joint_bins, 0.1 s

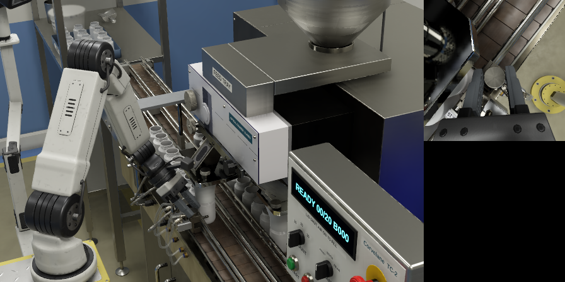R joints -46 33 123 114 -50 -31, 451 163 74, 48 -51 -72, -73 -69 0, 27. Camera -10 -1203 1045, 31 82 -48, 93 -37 -4

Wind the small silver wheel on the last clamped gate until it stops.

129 123 138 104 138 131 1
